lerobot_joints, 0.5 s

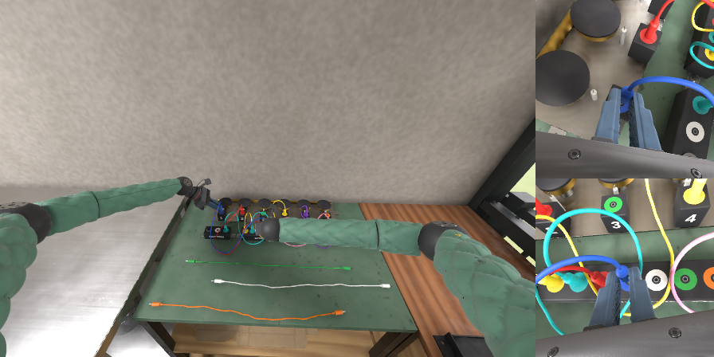R joints 62 28 -95 103 18 -67 82, 787 31 80, 67 11 -74, 17 -99 0, 11. L joints 70 46 -94 73 126 -46 -75, 905 282 89, 14 -66 -74, -98 -20 0, 11. Torso joints 882. Base. Camera 155 7 812, 81 3 -58, 3 -100 0
{"right_j1.pos": 62.3, "right_j2.pos": 28.1, "right_j3.pos": -94.5, "right_j4.pos": 102.6, "right_j5.pos": 18.3, "right_j6.pos": -67.3, "right_j7.pos": 81.8, "right_grip.pos": 10, "left_j1.pos": 69.8, "left_j2.pos": 46.3, "left_j3.pos": -94.3, "left_j4.pos": 73.1, "left_j5.pos": 125.8, "left_j6.pos": -46.4, "left_j7.pos": -74.7, "left_grip.pos": 10, "t1.pos": 881.8, "forward.pos": 0.0, "left.pos": 0.0, "turn_left.pos": 0.0}

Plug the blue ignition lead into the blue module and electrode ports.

{"right_j1.pos": 61.6, "right_j2.pos": 27.9, "right_j3.pos": -94.6, "right_j4.pos": 101.7, "right_j5.pos": 17.7, "right_j6.pos": -66.7, "right_j7.pos": 81.9, "right_grip.pos": 0, "left_j1.pos": 68.9, "left_j2.pos": 45.8, "left_j3.pos": -93.8, "left_j4.pos": 72.0, "left_j5.pos": 125.9, "left_j6.pos": -46.4, "left_j7.pos": -75.6, "left_grip.pos": 0, "t1.pos": 881.7, "forward.pos": 0.0, "left.pos": 0.0, "turn_left.pos": 0.0}
